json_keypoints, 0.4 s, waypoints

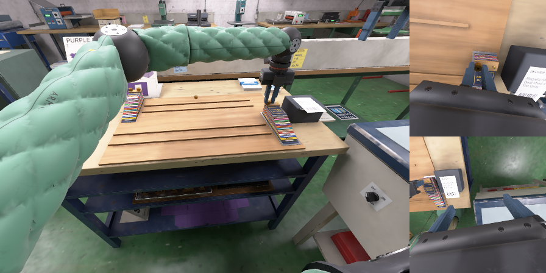R 599 -719 309, 0 0 -100, 0 -100 0, 110. L 665 -431 81, 0 0 -100, -28 -96 0, 17. Camera 142 -29 401, 74 -18 -65, -24 -97 -1
{"right": {"points": [598.7, -718.8, 428.6, 598.7, -653.6, 308.8, 598.6, -783.6, 308.5]}, "left": {"points": [665.0, -431.5, 200.9, 660.2, -449.0, 80.8, 670.5, -413.4, 81.0]}}

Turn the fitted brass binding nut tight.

{"right": {"points": [599.1, -718.9, 428.3, 598.9, -653.5, 308.5, 598.9, -783.5, 308.1]}, "left": {"points": [665.1, -432.5, 200.2, 649.7, -438.7, 80.1, 681.1, -425.4, 80.3]}}
